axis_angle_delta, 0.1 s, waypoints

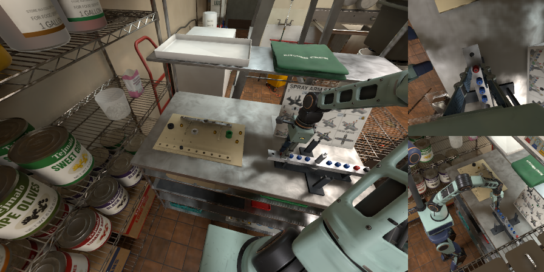R 487 -113 101, 0 0 -100, 100 1 0, 28. Base. Camera -4 154 678, 65 16 -75, 24 -97 0

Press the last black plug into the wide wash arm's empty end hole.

position: -0.1 1.5 1.4; rotation: -0.66 0.68 0.31 0.3; gripper: 3.4
base: 0.0 0.0 0.0
